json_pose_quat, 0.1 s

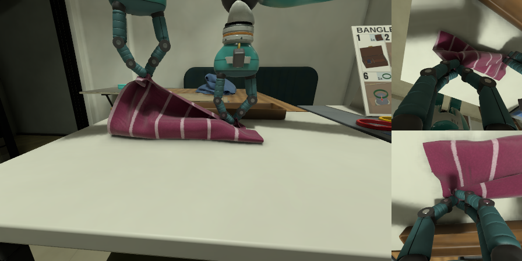R 553 -135 28, -1 0 -100, 22 98 0, 0, tips 0 -6 146, 12 5 147, -12 5 147. L 523 46 128, 0 0 -100, 21 -98 0, 0, tips 0 7 146, 12 -3 147, -12 -4 146. Base. Head -6 18. Camera 182 -10 119, 95 -10 -31, -11 -99 0
{"right": {"position": [0.553, -0.135, 0.028], "rotation": [0.005, -0.111, -0.994, 0.001], "gripper": 0.000, "thumb": [0.000, -0.006, 0.146], "index": [0.012, 0.005, 0.147], "middle": [-0.012, 0.005, 0.147]}, "left": {"position": [0.523, 0.046, 0.128], "rotation": [0.001, -0.994, -0.106, 0.002], "gripper": 0.000, "thumb": [0.000, 0.007, 0.146], "index": [0.012, -0.003, 0.147], "middle": [-0.012, -0.004, 0.146]}, "base": [0.000, 0.000, 0.000], "head": [-0.109, 0.313]}

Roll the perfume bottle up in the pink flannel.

{"right": {"position": [0.553, -0.135, 0.027], "thumb": [0.000, 0.018, 0.131], "index": [0.012, -0.015, 0.137], "middle": [-0.012, -0.016, 0.137]}, "left": {"position": [0.544, 0.052, 0.115], "rotation": [0.001, -0.999, -0.054, 0.002], "thumb": [0.000, -0.018, 0.131], "index": [0.012, 0.016, 0.137], "middle": [-0.012, 0.014, 0.137]}}
